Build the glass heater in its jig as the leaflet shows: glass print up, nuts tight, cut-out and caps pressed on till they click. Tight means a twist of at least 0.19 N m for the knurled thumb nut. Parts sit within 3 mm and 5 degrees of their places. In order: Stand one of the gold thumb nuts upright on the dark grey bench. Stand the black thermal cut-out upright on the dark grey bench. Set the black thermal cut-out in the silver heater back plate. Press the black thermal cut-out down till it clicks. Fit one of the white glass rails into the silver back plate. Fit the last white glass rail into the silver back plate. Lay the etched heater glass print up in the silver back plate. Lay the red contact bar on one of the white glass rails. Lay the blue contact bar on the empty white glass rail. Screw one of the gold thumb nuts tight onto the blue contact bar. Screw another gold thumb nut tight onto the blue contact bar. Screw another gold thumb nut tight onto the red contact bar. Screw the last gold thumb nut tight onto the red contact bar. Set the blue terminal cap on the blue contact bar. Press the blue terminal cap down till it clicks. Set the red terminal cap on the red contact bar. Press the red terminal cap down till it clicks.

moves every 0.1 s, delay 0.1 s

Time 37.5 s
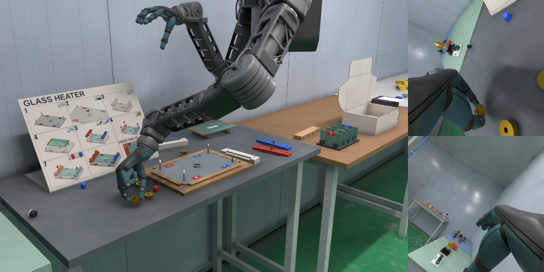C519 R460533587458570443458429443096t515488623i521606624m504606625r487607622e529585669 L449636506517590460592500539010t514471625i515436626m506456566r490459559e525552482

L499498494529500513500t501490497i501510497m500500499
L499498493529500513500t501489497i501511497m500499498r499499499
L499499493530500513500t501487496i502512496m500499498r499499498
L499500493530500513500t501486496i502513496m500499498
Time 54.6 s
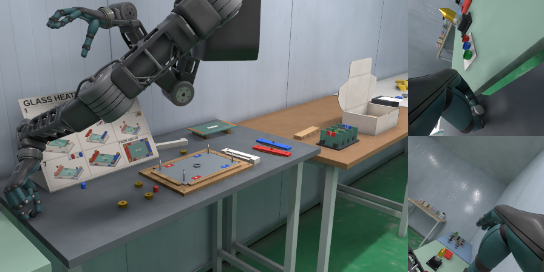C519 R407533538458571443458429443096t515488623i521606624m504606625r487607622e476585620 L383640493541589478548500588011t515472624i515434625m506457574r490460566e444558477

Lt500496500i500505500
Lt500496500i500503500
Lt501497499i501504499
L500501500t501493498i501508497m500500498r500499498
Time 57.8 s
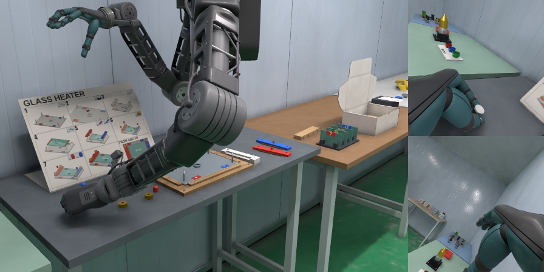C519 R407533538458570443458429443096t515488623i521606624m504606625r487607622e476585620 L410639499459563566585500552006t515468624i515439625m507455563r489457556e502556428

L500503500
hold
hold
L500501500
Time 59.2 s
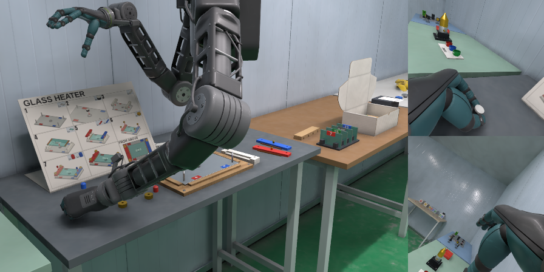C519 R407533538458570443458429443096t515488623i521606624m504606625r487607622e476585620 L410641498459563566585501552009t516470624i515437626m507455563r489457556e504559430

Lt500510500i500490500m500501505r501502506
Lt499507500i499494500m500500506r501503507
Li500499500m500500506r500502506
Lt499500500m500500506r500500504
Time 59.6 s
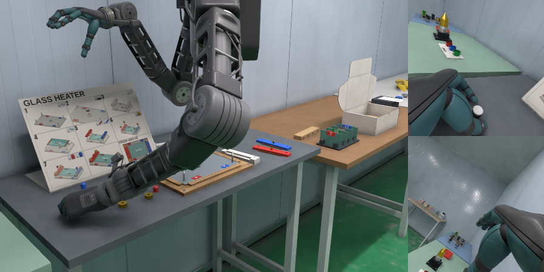C519 R407533538458570443458429443096t515488623i521606624m504606625r487607622e476585620 L410641498459563566585501552023t516479624i515427626m507456569r490460562e504559430

Lr500500503
L500497500
L500491500r500500501
L500487500m500500501e505495496
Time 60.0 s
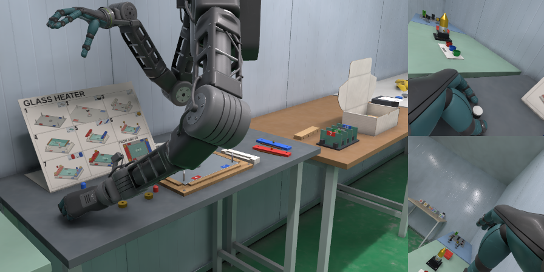C519 R407533538458571443458429443096t515488623i521606624m504606625r487607622e476585620 L410640498459563566585500552022t515479624i515428626m507456573r490460566e504558429

L500485500t500499500e506495496
L500486501495501498500
L498486501486502493500
L498488501479503489500
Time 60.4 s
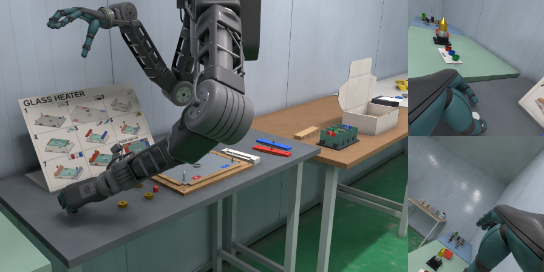C519 R407533538458571443458429443096t515488623i521606624m504606625r487607622e476585620 L410634498461567563586501552022t515479624i515428626m507456574r490460566e505556427

L500489502475504486500
L502490503473505485500
L501489503472506485500
L501490504472506484500
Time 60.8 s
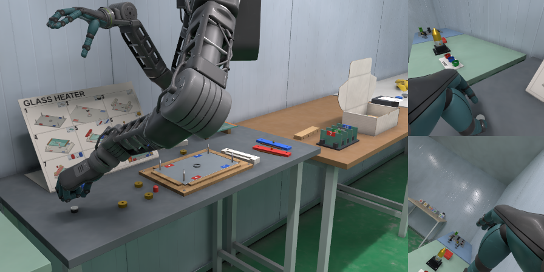C519 R407533538458570443458429443096t515488623i521606624m504606625r487607622e476585620 L411631498478591536589503546021t515479624i515428626m507456574r490460566e495551425

L501490504473506484500e468509515
L500491504476505486500
L499494502485503492500
hold
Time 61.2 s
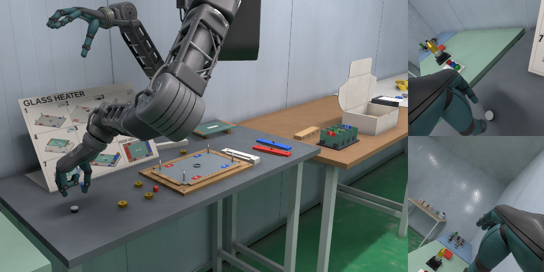C519 R407533538458570443458429443096t515488623i521606624m504606625r487607622e476585620 L411627498499600503592500539021t515479624i515428626m507456574r490460566e483554430

hold
hold
L500500500i500499500
Lt500505501i500493501m499500507
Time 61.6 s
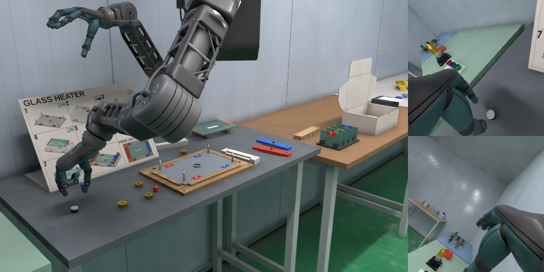C519 R407533538458571443458429443096t515488623i521606624m504606625r487607622e476585620 L412627498500600501592500539021t515479624i515428626m507456574r490460566e481555431

Lt500516502i502484502m498493527
Lt500527500i505475500m498467545
Lt500527497i506475497m500445541
Lt500518497i506483497m501450522
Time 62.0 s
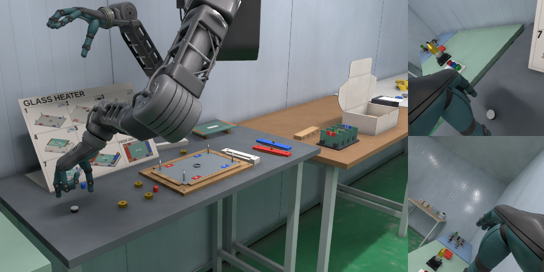C519 R407533538458571443458429443096t515488623i521606624m504606625r487607622e476585620 L412627498500600501592500539062t515499626i519406627m504439614r490460566e481555431

Lt500509498i504492498m502468505
Lm501486499
hold
L499501500t500492501i500511501m501509500
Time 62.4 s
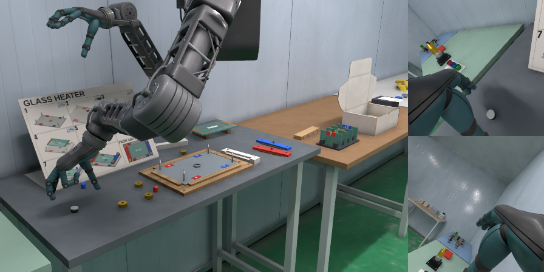C519 R407533538458571443458429443096t515488623i521606624m504606625r487607622e476585620 L412627498500600501592500539096t515512623i524394624m506394625r490460566e481555431

L498504501t500489501i500512501m500513500
L496506502t500485501i500513500m500513500
L496507502t500488500i500511500m500512500
L496507501t500488500i500512500m500512500
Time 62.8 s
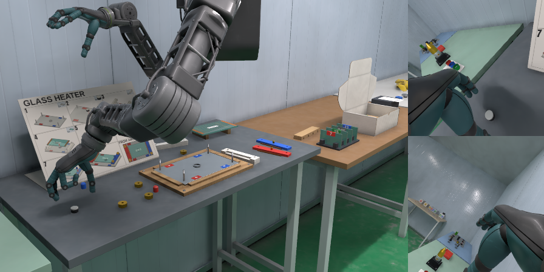C519 R407533538458571443458429443096t515488623i521606624m504606625r487607622e476585620 L411629499500600501592500539075t515499624i523409625m506408625r490460566e481556432

L497508501t500487500i500512500m500512500
L498508501t500488500i500512500m500512500
L498508502t500489500i500511500m500512500
L499508501t500491500i500505500m500505500
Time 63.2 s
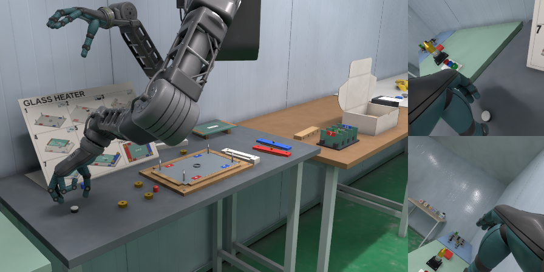C519 R407533538458571443458429443096t515488623i521606624m504606625r487607622e476585620 L410632499500600501592500539045t515484624i523424625m506423625r490460566e480557433

L499508500t500498500i500504500m500504500
L500508499t500497500
L500508499i500503500m500503500
L500509500t500499500i500501500m500501500
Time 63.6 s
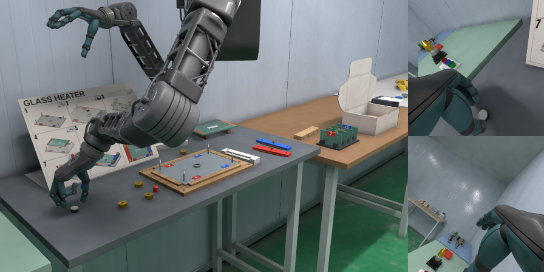C519 R407533538458571443458429443096t515488623i521606624m504606625r487607622e476585620 L409635499500600501592500539034t515478625i523429625m506429625r490460566e480558434

L500508501t500499500
L500508501
L500508500
L500507499
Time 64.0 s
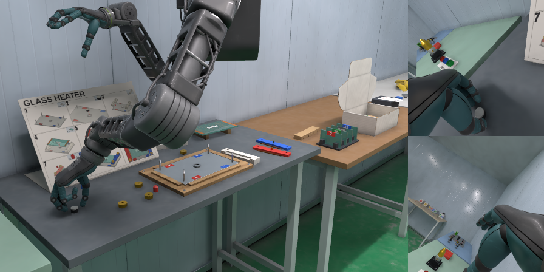C519 R407533538458571443458429443096t515488623i521606624m504606625r487607622e476585620 L409639499500600501592500539032t515477625i523430625m506430625r490460566e481560436

L500504499
L500502500
hold
hold
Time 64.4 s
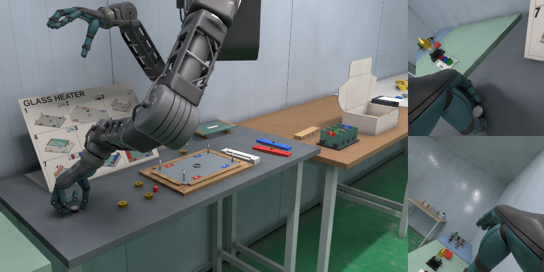C519 R407533538458570443458429443096t515488623i521606624m504606625r487607622e476585620 L409640499500600501592500539031t515477625i523430625m506430625r490460566e481560436

Lt500495500i500505500m500505500
hold
Lt500495500i500505500m500505500
Lt500495500i500505500m500505500
Lt500495500i500505500m500505500
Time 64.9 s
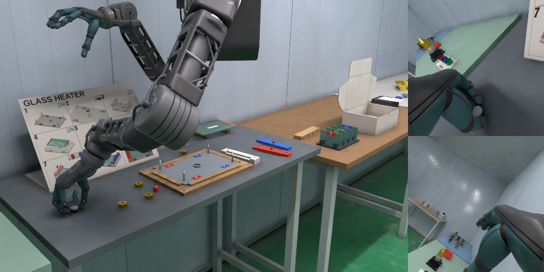C519 R407533538458571443458429443096t515488623i521606624m504606625r487607622e476585620 L409640499500600501592500539022t515472625i523435625m506435625r490460566e481561436

Lt500495500i500506500m500505500
Lt499500500i500506500m500503500
Lt500497499i500501499m500501499
Lt501492498i499502499m500503499r500500499
